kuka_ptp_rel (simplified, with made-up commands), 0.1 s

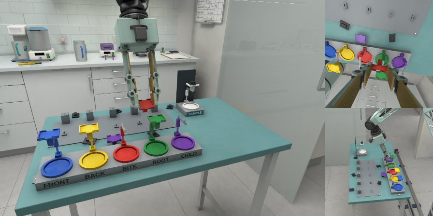R joints 44 30 104 -19 64 -34, 421 -513 173, -40 -1 -92, 2 -100 1, 46. Torso joints 72. Base. Camera -153 -353 411, 85 -33 -41, -35 -94 2

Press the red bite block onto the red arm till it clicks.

PTP_REL {A1 -1.61, A2 1.09, A3 0.50, A4 -1.70, A5 4.09, A6 2.44}
GRIP(37.5)
